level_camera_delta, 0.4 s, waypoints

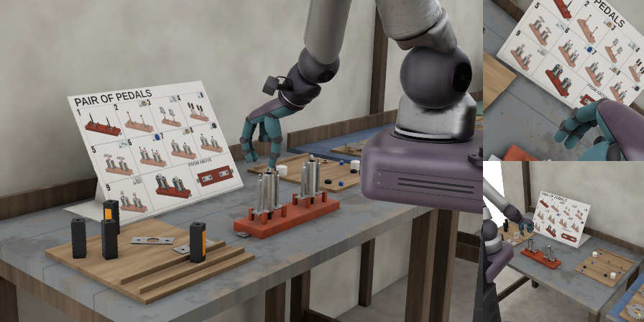R 44 302 1255, -3 100 4, -73 -5 69, 37, tips 15 21 125, 23 72 125, 6 73 125, -10 40 66, -21 39 59. Base. Camera 1261, 0 24 97, 100 -1 0

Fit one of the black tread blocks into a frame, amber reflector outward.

R440524409497574499501t500500500i500500500m500500501r500500500l501500499 B500500500
